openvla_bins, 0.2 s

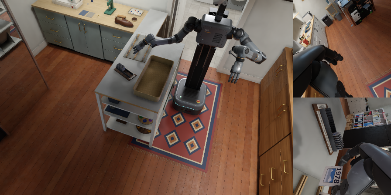R -120 -498 2193, -57 17 80, -59 61 -54, 29, tips 16 15 124, 26 77 125, 6 44 70, -13 40 63. L 697 -176 1697, -6 60 79, 29 -75 59, 96, tips 17 13 122, 29 -106 123, 6 -107 125, -18 -107 121. Base. Camera 1583, 6 -60 -79

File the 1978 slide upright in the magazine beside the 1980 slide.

109 152 108 131 134 134 38 128 128 128 128 128 128 128 128 128 128 128 128 128 128 128 128 128 128 255 128 128 128 128 128 128 128 128 128 128 128 128 128 128 128
